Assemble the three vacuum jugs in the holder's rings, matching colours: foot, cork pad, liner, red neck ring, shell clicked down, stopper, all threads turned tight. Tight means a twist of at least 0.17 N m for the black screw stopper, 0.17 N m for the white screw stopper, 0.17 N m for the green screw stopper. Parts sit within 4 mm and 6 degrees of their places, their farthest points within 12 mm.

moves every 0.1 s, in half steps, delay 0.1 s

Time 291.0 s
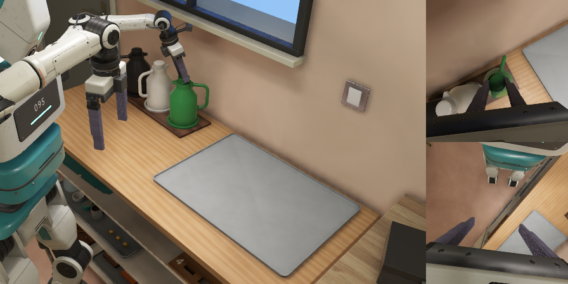C535 R442673497500600500526500597128e398618437 L481725675531594511533500406044e386671662

Re500498500 L501502498500592500500e517508499
L501502498500592500500
L501500498500592500500
L499500497500588500500
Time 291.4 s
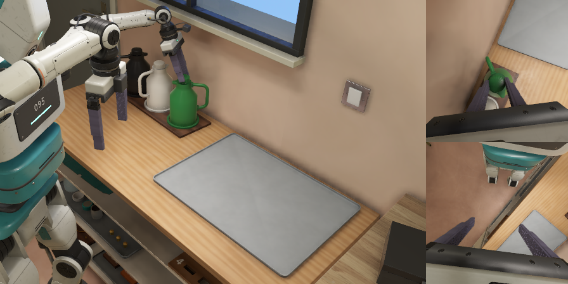C535 R442673497500600500526500597128e398617437 L481725675532594489467500406044e389672661

L499500497500574500500
L499500497500556500500
L501500498500530500500
L501500498500510500500
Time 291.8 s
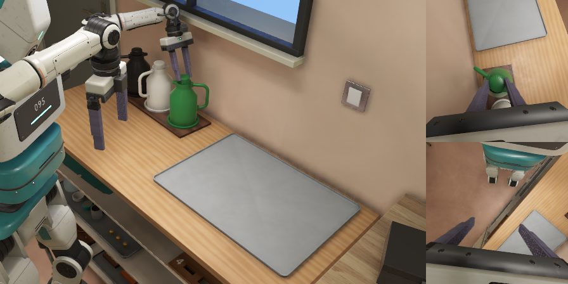C535 R442673497500600500526500597128e398617437 L481725675521594474422500437044e400671660

hold
hold
L500500500500500500513
L500502500
hold
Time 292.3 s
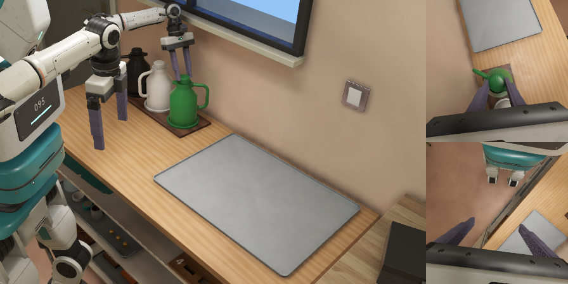C535 R442673497500600500526500597128e398617437 L481725674520594473419500441044e401671659

hold
hold
hold
L500500500500488500500
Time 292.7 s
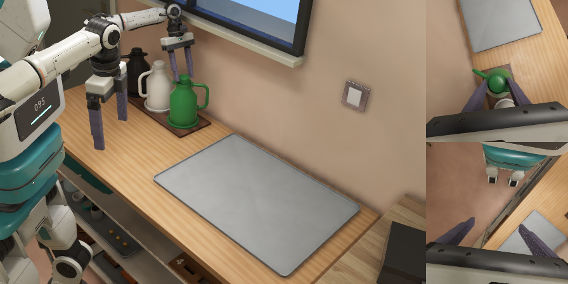C535 R442673497500600500526500597128e398617437 L481726674520594473419500441057e401671659

L500500500500468500500
L499500502500446500500
Re500498500 L499498502500426500500e447508507
L501498503498414499500
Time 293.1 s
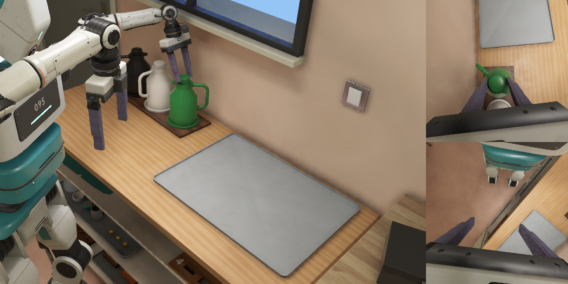C535 R442673497500600500526500597128e398617437 L481726675527594481440500420057e395671661

L501500503498408499500
L499502502500408500500
L502500501500410500500
L499500502498408499500e499498502
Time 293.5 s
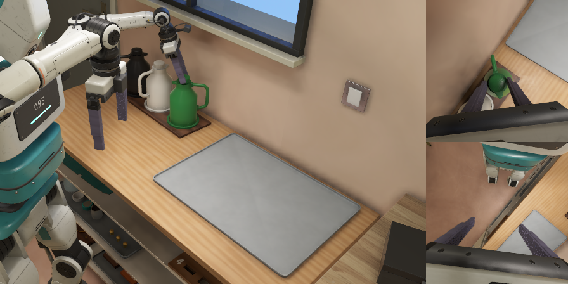C535 R442673497500600500526500597128e398617437 L481726675533594499495500400057e386671662

L499500502498408499500
L499498502500408500500
L499500502500408500500
L499500502500410500500
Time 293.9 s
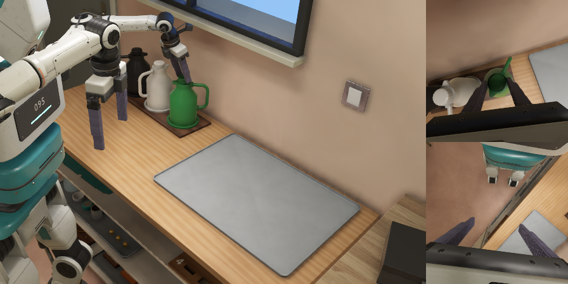C535 R442673497500600500526500597128e398617437 L481725675525594522566500425057e389670661

L497500501500410500500
L498500499500408500500
L498500499500408500500
L498500499500408500500
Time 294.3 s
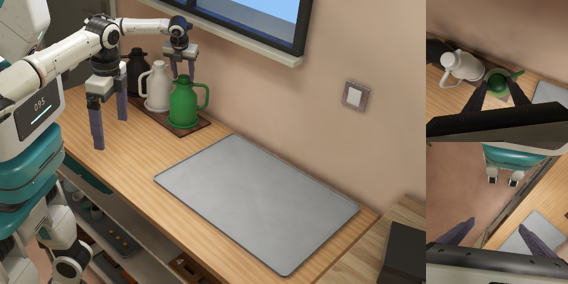C535 R442673497500600500526500597128e398617437 L481725676508594532597500475057e401670659

L498500499501410498500
L498500499501410498500e561496476
L498500499500410500500
L498500499500418500500
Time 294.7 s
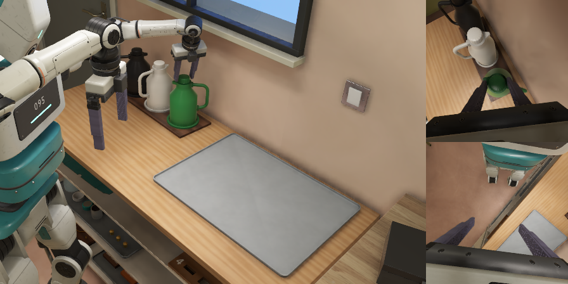C535 R442673497500600500526500597128e398617437 L480725675484595528587500550057e415671654

L498502499502436501500
L500500500502458501481
Re500502500 Le510492495
L500498500
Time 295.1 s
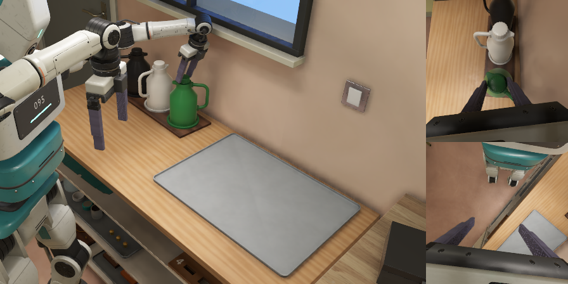C535 R442673497500600500526500597128e398616437 L480726675473594520560500580057e425671649

L498498499501500498500
hold
L500500500
L502500501500512500490
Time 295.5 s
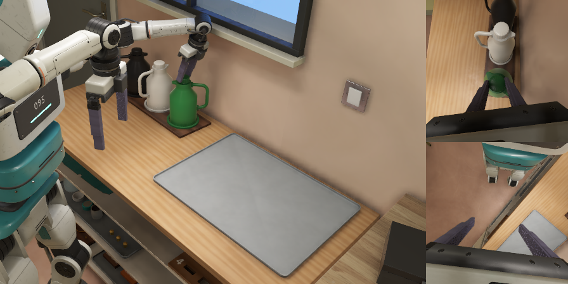C535 R442673497500600500526500597128e398616437 L480725675473594519558500581045e424670649

L502500501500532500490
L501500503500554500490
L501500503500574500500
L501500503500586500500
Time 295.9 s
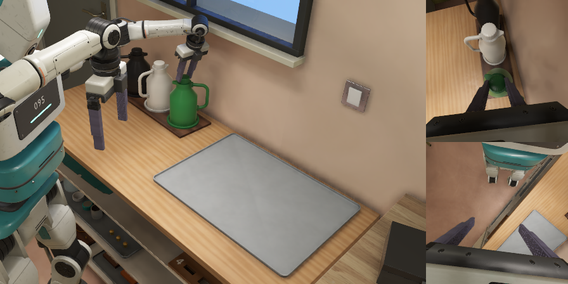C535 R442673497500600500526500597128e398616437 L480726675478594525575500566044e421670651

L502500501500590500500
L502500501500590500500
L502500501500590500500e432502521
L502500501500590500500
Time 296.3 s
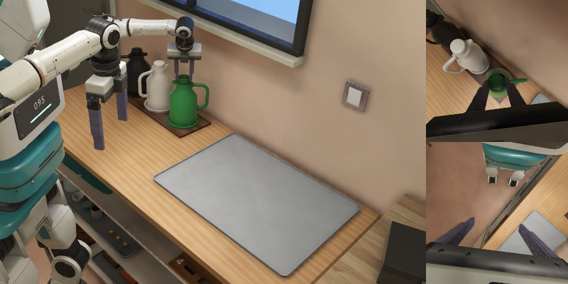C535 R442673497500600500526500597128e398617437 L481726676501594533600500497044e407670657

L502500501500590500500e434504516
L503500499500590500500
L503500499500590500500
L501500498500592500500e454504506
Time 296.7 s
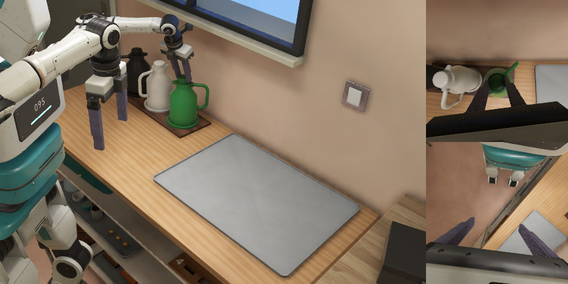C535 R442673497500600500526500597128e398617437 L481726675520594527581500441044e393670661

L501500498500592500500
L501500498500590500500
L501500498500590500500
Re500498500 L501500498500592500500e511508499
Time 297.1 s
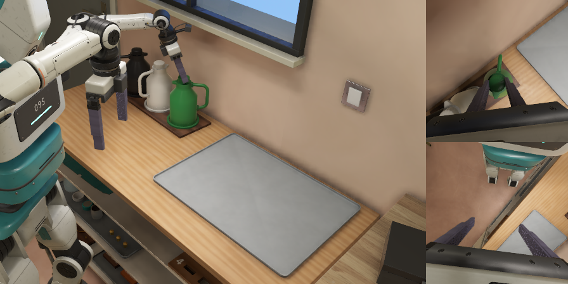C535 R442673497500600500526500597128e398618437 L481726675533594508526500403044e385671662

L501500498502592501500
L499500497502592501500
L499500497500592500500
L499500497502582501500
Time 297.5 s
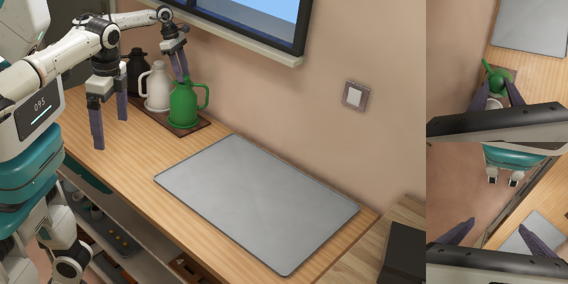C535 R442673497500600500526500597128e398617437 L481726675531594486459500409044e390672661

L499500497502566501500
L498500499500542500500
L500500500500518500500
hold
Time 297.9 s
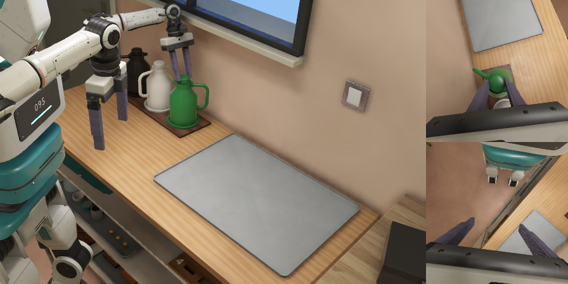C535 R442673497500600500526500597128e398617437 L481726674521594473421500439044e400671659

hold
L500500500500500500514
hold
hold
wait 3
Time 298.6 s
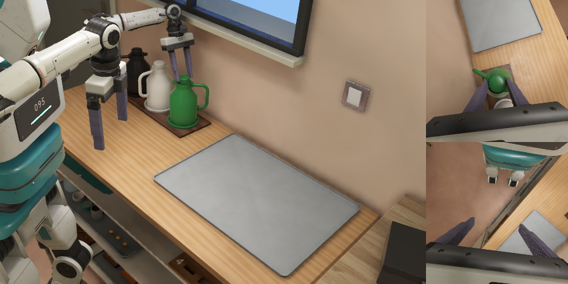C535 R442673497500600500526500597128e398617437 L481726674520594473420500440052e401671659

L500502500500498500500
L500502500500480500500
L499500502500458500500
L499498502500434500500
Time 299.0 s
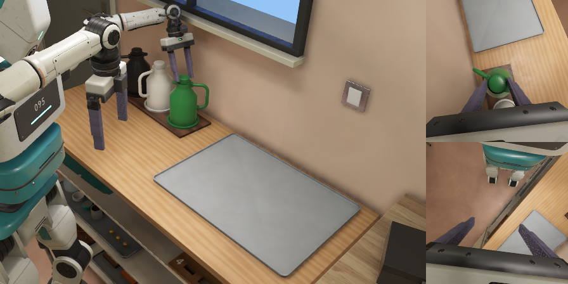C535 R442673497500600500526500597128e398617437 L481726674522594474423500436058e399671660

Re500498500 L501500503500418500500e443508506
L502500501500412500500
L502498501500410500500
L499500502500408500500
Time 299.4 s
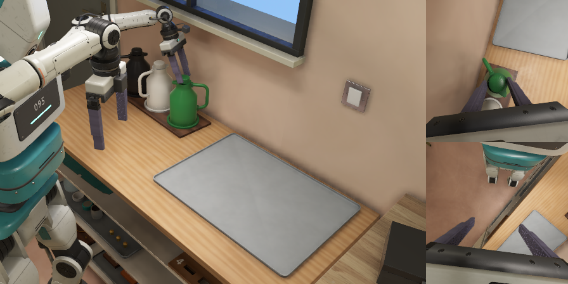C535 R442673497500600500526500597128e398617437 L481726675531594487462500408058e388672661

L499500502498408499500
L499500502498408499500e508500501
L499500502498410499500
L499498502500410500500
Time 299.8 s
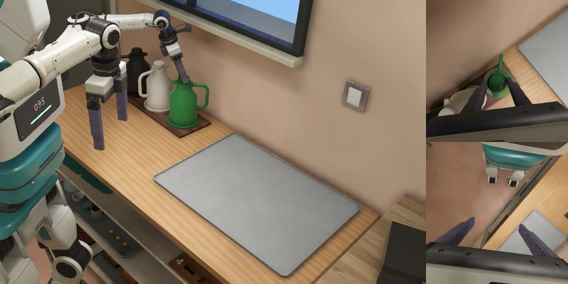C535 R442673497500600500526500597128e398617437 L481726675531594512537500407058e386671662

L499498502500412500500
L500500500500426500500
L499502502500444500480
L499500502500468500500
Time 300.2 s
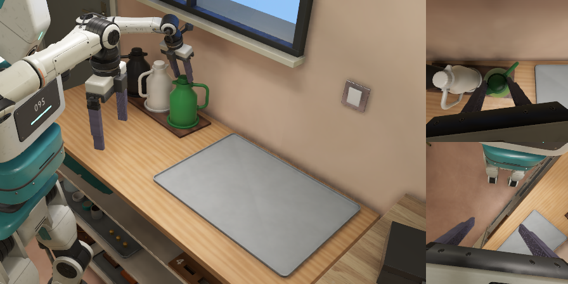C535 R442673497500600500526500597128e398617437 L481726675518594528584500446058e394670661

hold
hold
hold
hold
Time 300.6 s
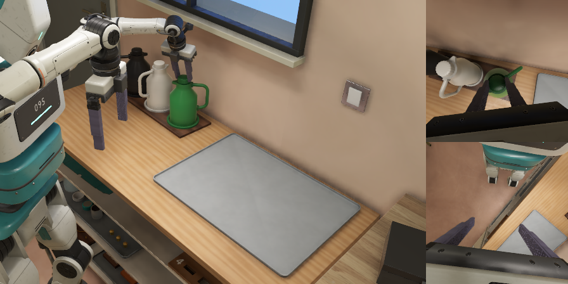C535 R442673497500600500526500597128e398617437 L481726676514594530591500458045e397670660

L501500498500504500490
L501502498500520500490
L501504498500542500490
Re500498500 L501504498498566499500e456502504
L501506498498582499500
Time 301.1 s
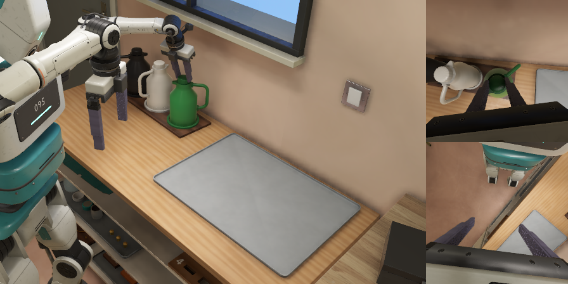C535 R442673497500600500526500597128e398617437 L481726676518594528583500445044e394670661

L501506498500590500500
L501506498500590500500e472506503
L501514498499590502500
L499522497499590502500
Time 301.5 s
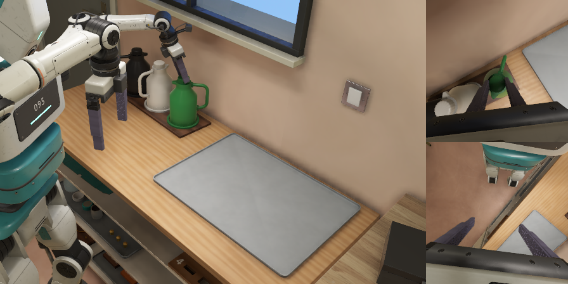C535 R442673497500600500526500597128e398617437 L481726675532594511534500406044e386671662

L499528497500592500500
L498532499499590502500
L498532499499576502500
L498532499501558503500
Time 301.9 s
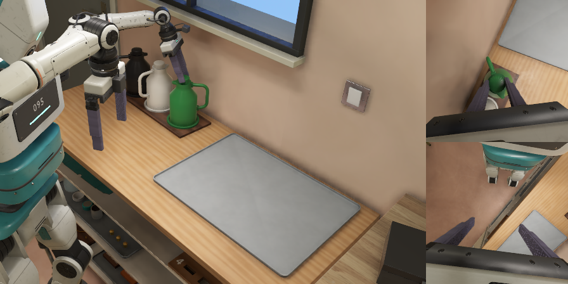C535 R441673496500600501526499597128e398617437 L481726675533594489469500405044e388671661

L499532502501536503500
hold
hold
L497518501
